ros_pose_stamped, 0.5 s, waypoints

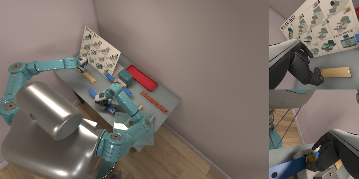R 338 -30 99, 0 0 -100, -28 96 0, 26, tips 7 16 124, 15 70 125, 6 43 74. L 543 185 150, 0 0 -100, -99 -11 0, 21, tips 17 -22 106, 17 -72 107, 6 -43 74. Base. Camera 19 -303 1120, 44 7 -90, 30 -95 7
right_pose: {position: {x: 0.3379, y: -0.0301, z: 0.0988}, orientation: {x: -0.140, y: 0.990, z: -0.002, w: 0.002}}
right_gripper: {position: 0.0258}
right_thumb: {thumb_x: 0.0069, thumb_y: 0.0159, thumb_z: 0.1241}
right_index: {index_x: 0.0152, index_y: 0.0703, index_z: 0.1252}
right_middle: {middle_x: 0.0065, middle_y: 0.0432, middle_z: 0.0737}
left_pose: {position: {x: 0.5427, y: 0.1849, z: 0.1500}, orientation: {x: 0.746, y: -0.666, z: 0.000, w: 0.001}}
left_gripper: {position: 0.0209}
left_thumb: {thumb_x: 0.0167, thumb_y: -0.0218, thumb_z: 0.1064}
left_index: {index_x: 0.0166, index_y: -0.0723, index_z: 0.1074}
left_middle: {middle_x: 0.0061, middle_y: -0.0431, middle_z: 0.0737}
base: {forward: 0.0000, left: 0.0000, turn_left: 0.000}

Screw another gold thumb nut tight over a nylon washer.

right_pose: {position: {x: 0.3648, y: -0.0515, z: 0.0986}, orientation: {x: -0.139, y: 0.990, z: 0.000, w: -0.001}}
right_gripper: {position: 0.0181}
right_thumb: {thumb_x: 0.0160, thumb_y: 0.0240, thumb_z: 0.1242}
right_index: {index_x: 0.0151, index_y: 0.0696, index_z: 0.1253}
right_middle: {middle_x: 0.0065, middle_y: 0.0432, middle_z: 0.0738}
left_pose: {position: {x: 0.5415, y: 0.1852, z: 0.1507}, orientation: {x: 0.746, y: -0.666, z: 0.001, w: 0.001}}
left_gripper: {position: 0.0210}
left_thumb: {thumb_x: 0.0170, thumb_y: -0.0217, thumb_z: 0.1064}
left_index: {index_x: 0.0165, index_y: -0.0727, index_z: 0.1072}
left_middle: {middle_x: 0.0062, middle_y: -0.0432, middle_z: 0.0733}
base: {forward: -0.0004, left: 0.0001, turn_left: 0.000}
